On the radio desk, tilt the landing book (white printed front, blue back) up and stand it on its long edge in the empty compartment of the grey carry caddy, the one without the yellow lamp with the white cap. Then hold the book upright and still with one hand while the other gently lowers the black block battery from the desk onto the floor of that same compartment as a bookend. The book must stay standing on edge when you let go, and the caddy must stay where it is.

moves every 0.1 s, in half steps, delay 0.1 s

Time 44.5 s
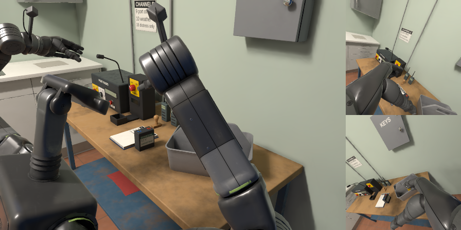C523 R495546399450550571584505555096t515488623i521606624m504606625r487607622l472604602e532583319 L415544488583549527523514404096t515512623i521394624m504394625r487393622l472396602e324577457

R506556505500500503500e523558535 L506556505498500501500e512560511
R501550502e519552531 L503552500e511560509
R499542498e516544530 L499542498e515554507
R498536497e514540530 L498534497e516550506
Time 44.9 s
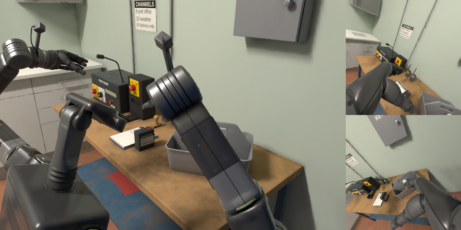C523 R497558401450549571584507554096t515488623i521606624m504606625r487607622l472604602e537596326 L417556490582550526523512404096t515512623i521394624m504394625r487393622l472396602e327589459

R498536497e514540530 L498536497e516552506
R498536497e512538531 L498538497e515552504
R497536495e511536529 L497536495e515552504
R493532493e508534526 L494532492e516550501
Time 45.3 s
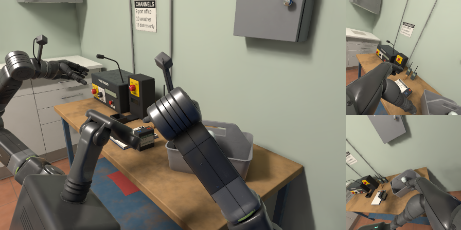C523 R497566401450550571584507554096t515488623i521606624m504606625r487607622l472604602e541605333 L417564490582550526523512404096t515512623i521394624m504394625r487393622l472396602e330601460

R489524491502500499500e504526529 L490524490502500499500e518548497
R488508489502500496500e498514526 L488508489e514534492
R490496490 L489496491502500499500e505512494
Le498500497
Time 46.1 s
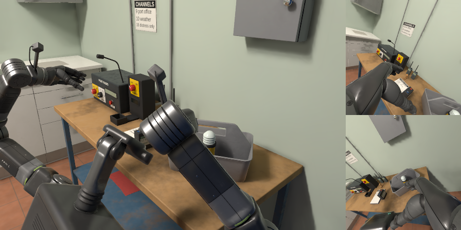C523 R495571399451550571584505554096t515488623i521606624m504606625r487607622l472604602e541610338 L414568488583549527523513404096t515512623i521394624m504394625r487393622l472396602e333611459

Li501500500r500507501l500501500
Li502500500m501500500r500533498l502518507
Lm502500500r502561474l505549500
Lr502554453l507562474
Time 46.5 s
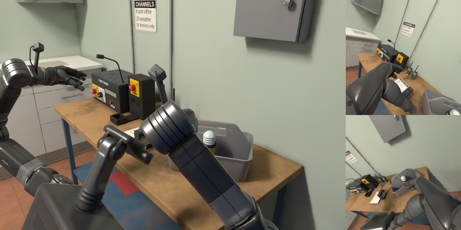C523 R495571399451550571584505554096t515488623i521606624m504606625r487607622l472604602e541610339 L414568488583549527523513404096t515512623i523395624m505394625r487417622l473407607e333611459

Li501500500r504529453l505542454
Lr502506473
Lr500501491l501500481
Lr500500495l501499493
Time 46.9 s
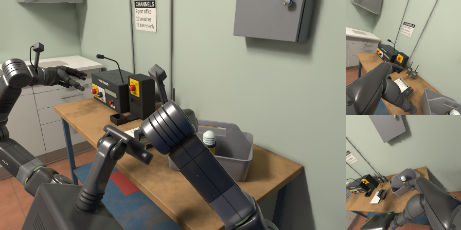C523 R495571399451550571584505554096t515488623i521606624m504606625r487607622l472604602e541610339 L414569488583549527523513404096t515512623i524395624m506394625r490460570l478461565e333611459

L502502503501502502500r500500496
L506510515502504506500r500500498
L510524535504508512500r500500499
L513540557507512520500
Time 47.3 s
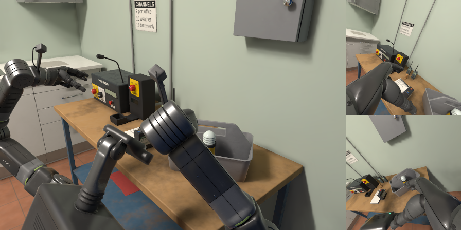C523 R495571399451550571584505554096t515488623i521606624m504606625r487607622l472604602e541610339 L415570489582551526521515403096t515512623i524395624m506394625r490460567l479460560e334612461

L518552573507516527500
L521556578509518530500
L522558580509518530500
L522558580509518530500
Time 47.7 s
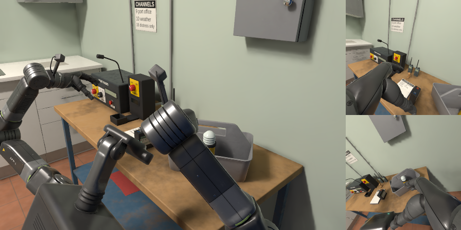C523 R495571399451550571584505554096t515488623i521606624m504606625r487607622l472604602e541610339 L419581504574564520507523403096t515512623i524395624m506394625r490460566l479460560e336618472

L522558580509518530500
L522558580509518530500
L523558581509518530500
L524558579509518530500
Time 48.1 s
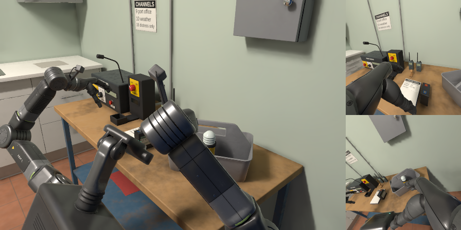C523 R495571399451550571584505554096t515488623i521606624m504606625r487607622l472604602e541610339 L425597524558580515484529406096t515512623i524395624m506394625r490460566l479460560e340624481

L524558579509518530500
L524558579509518530500
L525558580509518530500
L524558579511518529500
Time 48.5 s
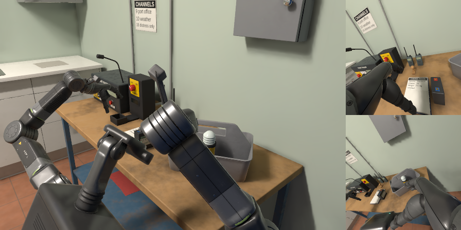C523 R495571399451550571584505554096t515488623i521606624m504606625r487607622l472604602e541610338 L430611542539591514464529411096t515512623i524395624m506394625r490460566l479460560e345623486

L524558576511518529500
L525556573509518530500
L526548568509518530500
L526540558508518531500
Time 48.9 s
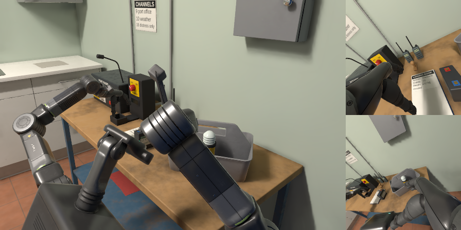C523 R495571399451550571584505554096t515488623i521606624m504606625r487607622l472604602e541610338 L435625560519597516445524420096t515512623i524395624m506394625r490460566l479460560e353618490

L526534550506518533500
L527528545505518531500
L526528540505518531500
L523528540505516531500
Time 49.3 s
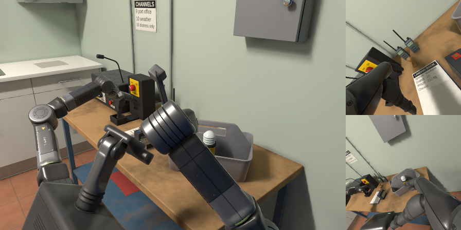C523 R495571399451550571584505554096t515488623i521606624m504606625r487607622l472604602e541609338 L440632570500598518432513428096t515512623i524395624m506394625r490460566l479460560e367610494

L523528540505516531500
L524528542503518532500
L524530542503518532500
L525532539505516531500
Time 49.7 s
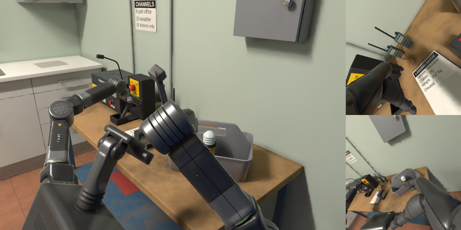C523 R495571399451550571584505554096t515488623i521606624m504606625r487607622l472604602e541609338 L445640581476594523421495439096t515512623i524395624m506394625r490460566l479460560e384607499

L521538534505514528500
L516546526504510519500
L510546515503506510500
L505536507
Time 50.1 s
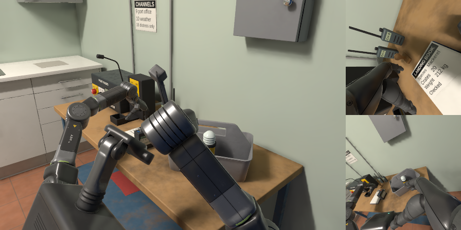C523 R495571399451550571584505554096t515488623i521606624m504606625r487607622l472604602e541609338 L449650588462588528417482447096t515512623i524395624m506394625r490460566l479460560e398610503

L503522500501502502500
L499508498
hold
hold
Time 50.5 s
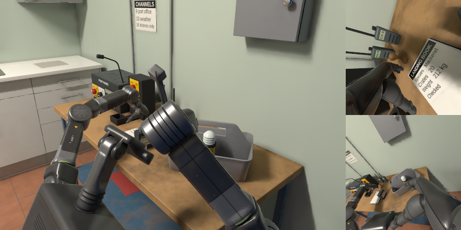C523 R495571399451550571584505554096t515488623i521606624m504606625r487607622l472604602e541609338 L450654589461588529417481448096t515512623i524395624m506394625r490460566l479460560e399612504

hold
hold
R499498496 L499496496
R498496494 L498494494
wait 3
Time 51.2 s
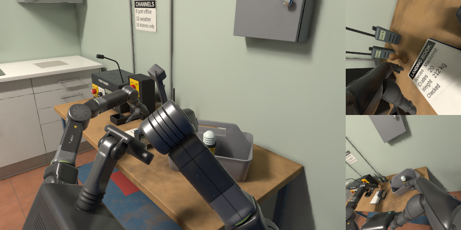C523 R495571398451550571584505554096t515488623i521606624m504606625r487607622l472604602e541609338 L449654589461588529417481448096t515512623i524395624m506394625r490460566l479460560e399612503

hold
L500496497 E511493
E531478
E550465
E552464
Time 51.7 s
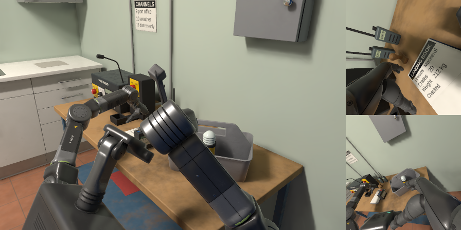C523 R495571398451550571584505554096t515488623i521606624m504606625r487607622l472604602e541609338 L449654589461588529417481448096t515512623i524395624m506394625r490460566l479460560e399612504

hold
hold
hold
hold
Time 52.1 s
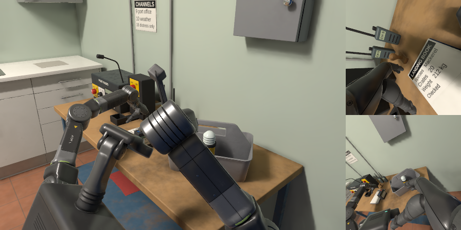C523 R495571398451550571584505554096t515488623i521606624m504606625r487607622l472604602e541609338 L449654589461588529417481448096t515512623i524395624m506394625r490460566l479460560e399612503

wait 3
L498502496
L498510496
L497520497
L496524495500498500500
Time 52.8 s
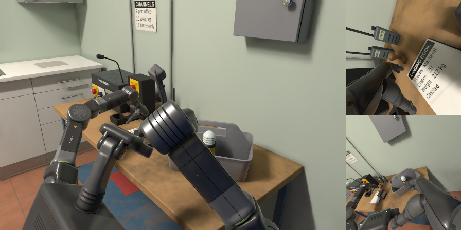C523 R495571398451550571584505554096t515488623i521606624m504606625r487607622l472604602e541609338 L449655589461588529417481448096t515512623i524395624m506394625r490460566l479460560e398612504

L491522493
L480514489
L465506484500496500500
L451498481500494500500
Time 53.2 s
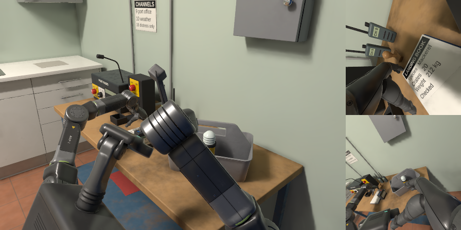C523 R495571399451550571584505554096t515488623i521606624m504606625r487607622l472604602e541609338 L447661588461588529417481447096t515512623i524395624m506394625r490460566l479460560e394613504

L436496476500492500500
L429498475500492500500
L430498471500492500500
L432498467500490500500e442502479
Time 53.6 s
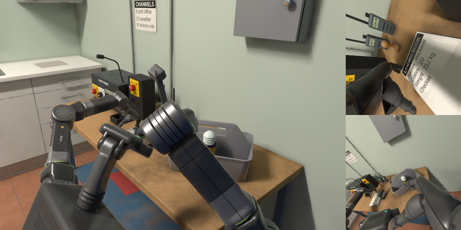C523 R495571398451550571584505554096t515488623i521606624m504606625r487607622l472604602e541609338 L434661584460588527420481442096t515512623i524393624m506394625r490460566l479460560e381613501

L435496464499490503500i500503501
L438496460499492503500i500504501
L447498461500492500500
L455498464500492500500i500503501
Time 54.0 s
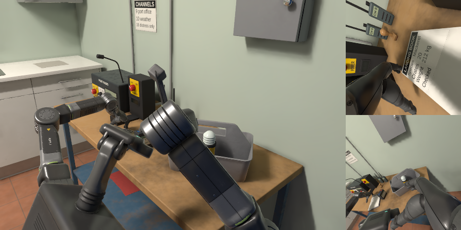C523 R495571398451550571584505554096t515488623i521606624m504606625r487607622l472604602e541609338 L419661578458587524424481437096t515512623i523394624m506394625r490460566l479460560e366615497

L467496472i500503501
L480494482498496501500
L490488496
L500478504
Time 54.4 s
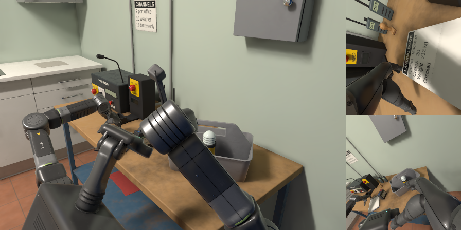C523 R495571399451550571584505554096t515488623i521606624m504606625r487607622l472604602e541609338 L412661573457588522427481434096t515512623i523395624m506394625r490460566l479460560e357619494

L507464506501504502500i501500500
L512458502500510500500i500498500
L520464496497520499500i500497500
L528478489497528499500
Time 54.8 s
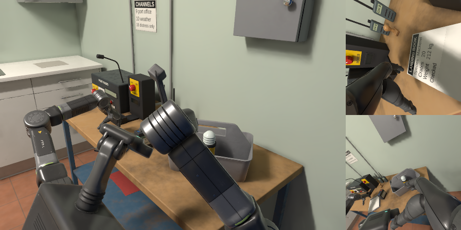C523 R495571398451550571584505554096t515488623i521606624m504606625r487607622l472604602e541609338 L413655574458588523425481436096t515512623i524396625m506394625r490460566l479460560e360616494

L530490483497532499500
L534498482496534500500
L535500481496536500500
L535498481497538497500
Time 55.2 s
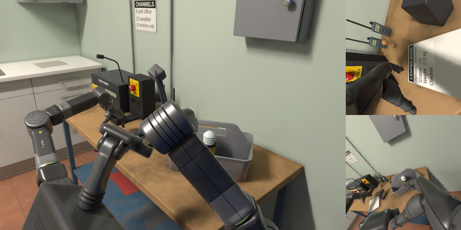C523 R495571399451550571584505554096t515488623i521606624m504606625r487607622l472604602e541609338 L420652571464588530413479456096t515512623i524396625m506394625r490460566l479460560e361617495

L533498480495538498500
L533500480495536498500
L535500481495536498500
L534500482497536499500
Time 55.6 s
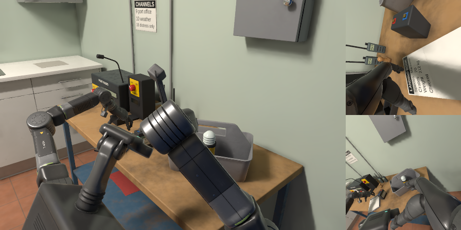C523 R495571398451550571584505554096t515488623i521606624m504606625r487607622l472604602e541609338 L428653567474590536404479484096t515512623i524396625m506394625r490460566l479460560e362619497

L534498482497536499500
L534500482495536498500
L532500483495534498500
L528500484497532499500
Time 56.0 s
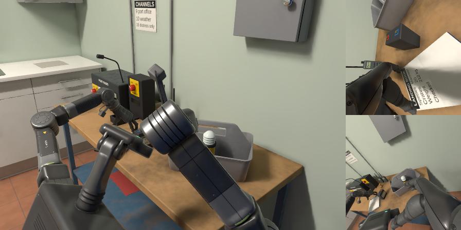C523 R495571398451550571584505554096t515488623i521606624m504606625r487607622l472604602e541609338 L436654564486591538403480511096t515512623i524396625m506394625r490460566l479460560e365619499

L523496488497524499500
L516496491497516499500
L506498493
hold
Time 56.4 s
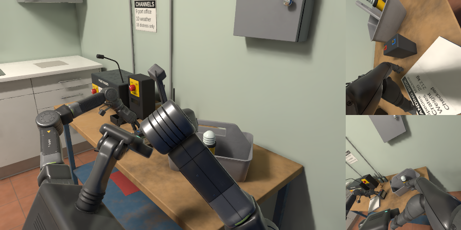C523 R495571398451550571584505554096t515488623i521606624m504606625r487607622l472604602e541609338 L441654561493592538407481530096t515512623i524396625m506394625r490460566l479460560e369619500

hold
hold
L501502497
L502510499
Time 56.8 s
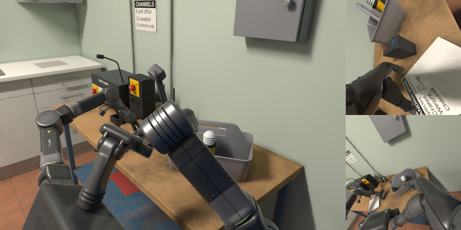C523 R495571398451550571584505554096t515488623i521606624m504606625r487607622l472604602e541609338 L441654561494592538407481530096t515512623i524396625m506394625r490460566l479460560e369619500

L502520499
L502524499500498500500
L496522502500496500500
L488514503500494500500
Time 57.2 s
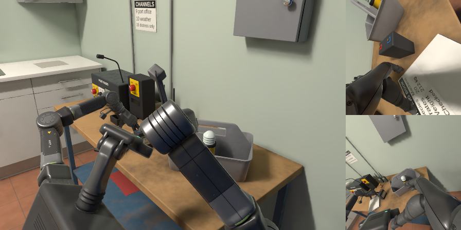C523 R495571399451550571584505554096t515488623i521606624m504606625r487607622l472604602e541609338 L442659561493592538406481530096t515512623i524396625m506394625r490460566l479460560e368620501

L471506510500488500500
L457500517502480499500
L443498524500472500500
L436498524500468500500
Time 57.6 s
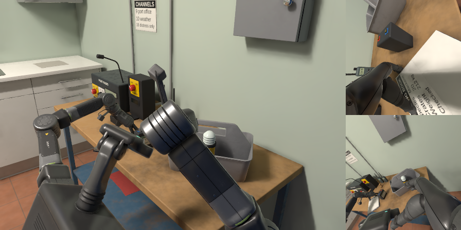C523 R495571398451550571584505554096t515488623i521606624m504606625r487607622l472604602e541609338 L435661565489592537403481518096t515512623i524394624m506394625r490460566l479460560e365623500

L433498521501466502500
L431498517501464502500
L431498511501464502500
L434498508501466502500
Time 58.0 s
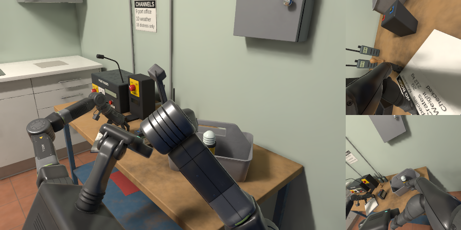C523 R495571398451550571584505554096t515488623i521606624m504606625r487607622l472604602e541609338 L420661570480592532402481492096t515512623i524394624m506394625r490460566l479460560e359627498

L438496502501468502500
L444496499500472500500e479522491
L454496497500478500500e484522493
L466496497501482502500
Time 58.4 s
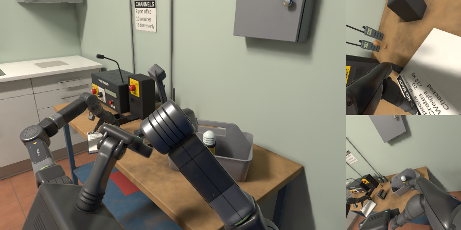C523 R495571399451550571584505554096t515488623i521606624m504606625r487607622l472604602e541609338 L407661572473593527406482470096t515512623i524394624m506394625r490460566l479460560e352634496

L487494499501490502500
L500486500
L507472501
L510460503
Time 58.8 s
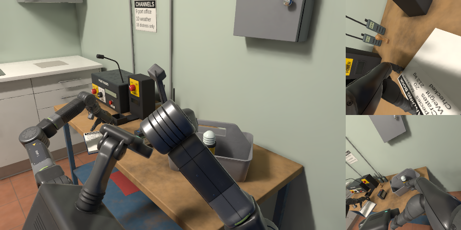C523 R495571399451550571584505554096t515488623i521606624m504606625r487607622l472604602e541609339 L404659572471592525408481465096t515512623i524396625m506394625r490460566l479460560e351636496

L509458501
L506466498
L501480497
hold
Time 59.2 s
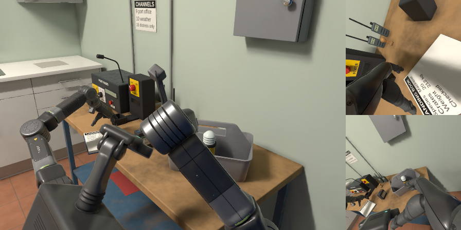C523 R495571398451550571584505554096t515488623i521606624m504606625r487607622l472604602e541609339 L406652573471592526408481465096t515512623i524396625m506394625r490460566l479460560e354627495

hold
hold
L494498492503496497500t500497501i500501500m500503500
L490498487508494493500t500495502i500503501
L483498479514492488500t500498500i500501500m500502500e471598503
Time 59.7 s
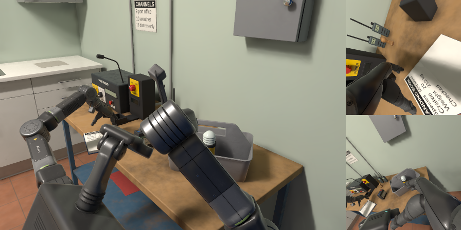C523 R495571399451550571584505554096t515488623i521606624m504606625r487607622l472604602e541609339 L406652573471592526408481464096t515512623i524396625m506394625r490460566l479460560e353628495

L480496473520488481500t500495501i500501500m500505500e493660520
L480496472523486478500t500496500e528684525
L478498468525484477500t500493500m500505500
L471500466525484477500i501497498m500505500
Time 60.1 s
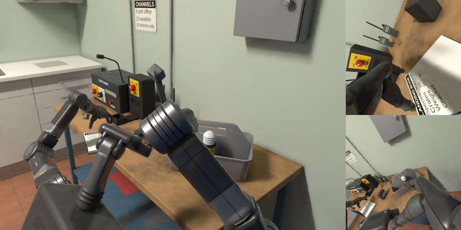C523 R494571399451550571584505554096t515488623i521606624m504606625r487607622l472604602e541609338 L402652568483591537410501455089t515506624i523404627m506400625r490460566l479460560e353659499

L468496465525484477500t500495500i501499498m500505500
L469498467523484478500i501494498m500505500
L472500468524484479500t500491501i500496499r500500499l500500499
L474500468523484478500t500481500i499503501m500508500r500500497l500500498
